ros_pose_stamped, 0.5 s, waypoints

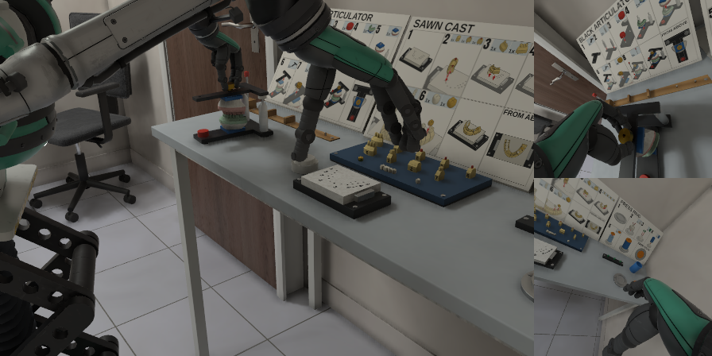R 496 -385 227, 1 0 -100, 100 0 1, 96, tips 15 -12 123, 21 106 124, 4 106 125, -13 107 122, -28 104 102. L 496 367 132, -1 -1 -100, -69 -72 2, 19, tips 15 -28 124, 24 -61 126, 5 -63 125, -10 -43 56, -22 -42 51. Base. Camera 276 -903 428, 21 89 -39, 97 -25 -5
right_pose: {position: {x: 0.4961, y: -0.3848, z: 0.2269}, orientation: {x: 0.708, y: 0.706, z: 0.002, w: 0.004}}
right_gripper: {position: 0.0960}
right_thumb: {thumb_x: 0.0150, thumb_y: -0.0120, thumb_z: 0.1231}
right_index: {index_x: 0.0211, index_y: 0.1057, index_z: 0.1242}
right_middle: {middle_x: 0.0040, middle_y: 0.1063, middle_z: 0.1253}
right_ring: {ring_x: -0.0125, ring_y: 0.1067, ring_z: 0.1216}
right_little: {little_x: -0.0281, little_y: 0.1044, little_z: 0.1022}
left_pose: {position: {x: 0.4965, y: 0.3666, z: 0.1320}, orientation: {x: 0.928, y: -0.373, z: -0.004, w: 0.008}}
left_gripper: {position: 0.0186}
left_thumb: {thumb_x: 0.0148, thumb_y: -0.0282, thumb_z: 0.1242}
left_index: {index_x: 0.0245, index_y: -0.0606, index_z: 0.1258}
left_middle: {middle_x: 0.0054, middle_y: -0.0630, middle_z: 0.1249}
left_ring: {ring_x: -0.0097, ring_y: -0.0426, ring_z: 0.0561}
left_little: {little_x: -0.0217, little_y: -0.0415, little_z: 0.0507}
base: {forward: 0.0000, left: 0.0000, turn_left: 0.000}

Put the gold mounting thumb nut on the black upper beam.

right_pose: {position: {x: 0.4963, y: -0.3850, z: 0.2268}, orientation: {x: 0.709, y: 0.706, z: 0.002, w: 0.004}}
right_thumb: {thumb_x: 0.0149, thumb_y: -0.0120, thumb_z: 0.1231}
left_pose: {position: {x: 0.4979, y: 0.3638, z: 0.1326}, orientation: {x: 0.612, y: -0.791, z: 0.003, w: 0.007}}
left_gripper: {position: 0.0040}
left_thumb: {thumb_x: 0.0159, thumb_y: -0.0439, thumb_z: 0.1196}
left_index: {index_x: 0.0226, index_y: -0.0516, index_z: 0.1229}
left_middle: {middle_x: 0.0054, middle_y: -0.0563, middle_z: 0.1223}
left_ring: {ring_x: -0.0100, ring_y: -0.0421, ring_z: 0.0559}
left_little: {little_x: -0.0210, little_y: -0.0407, little_z: 0.0514}
base: {forward: -0.0001, left: -0.0002, turn_left: 0.000}
